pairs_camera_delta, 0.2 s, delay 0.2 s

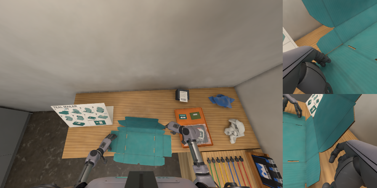R 232 319 828, -16 52 84, -80 -57 20, 29, tips 16 16 109, 24 77 110, 5 44 74, -11 40 66, -27 38 60. L -261 450 875, 26 33 91, -28 92 -26, 96, tips 15 18 119, 26 -105 124, 5 -106 125, -16 -107 122, -40 -102 103. Base. Head 0 69. Camera 1793, 0 -36 -93

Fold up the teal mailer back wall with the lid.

R: position x=-52 y=-8 z=+8 rotation rx=-8.5 ry=-9.9 rz=-0.5 grip=+1 thumb thumb_x=+0 thumb_y=+0 thumb_z=+0 index index_x=+0 index_y=+1 index_z=+0 middle middle_x=+0 middle_y=+0 middle_z=+0 ring ring_x=+0 ring_y=+0 ring_z=+0 | L: position x=+3 y=+6 z=+8 rotation rx=-0.6 ry=+0.4 rz=-1.2 thumb thumb_x=+3 thumb_y=-2 thumb_z=+2 index index_x=+0 index_y=+0 index_z=+0 middle middle_x=+0 middle_y=+0 middle_z=+0 ring ring_x=+0 ring_y=+2 ring_z=+1 | base forward=+0 left=+0 turn_left=+0.0 | head pan=-0.1 tilt=+0.0
